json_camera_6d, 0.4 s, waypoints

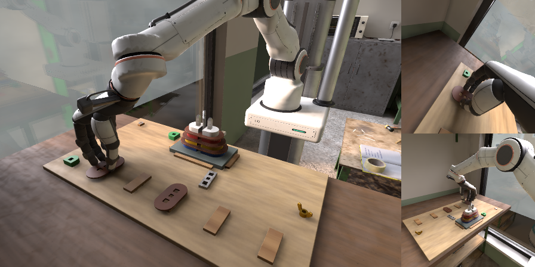R -241 66 588, -3 88 47, -85 -27 44, 30, tips 22 42 177, 30 92 178, 6 95 178, -18 85 173, -39 89 155. Base. Camera 380, 1 -88 -47
{"arm": {"position": [-0.241, 0.066, 0.588], "rotation": [-0.518, 0.391, -0.761, -0.855, -0.270, 0.443], "gripper": 0.030, "thumb": [0.022, 0.042, 0.177], "index": [0.030, 0.092, 0.178], "middle": [0.006, 0.095, 0.178], "ring": [-0.018, 0.085, 0.173], "little": [-0.039, 0.089, 0.155]}, "base": [0.000, 0.000, 0.000]}

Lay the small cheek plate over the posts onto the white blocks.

{"arm": {"position": [-0.241, 0.068, 0.589], "rotation": [-0.525, 0.390, -0.757, -0.851, -0.267, 0.452], "gripper": 0.015, "thumb": [0.023, 0.056, 0.173], "index": [0.029, 0.083, 0.176], "middle": [0.006, 0.090, 0.177], "ring": [-0.018, 0.087, 0.173], "little": [-0.039, 0.090, 0.155]}, "base": [0.000, 0.001, 0.000]}
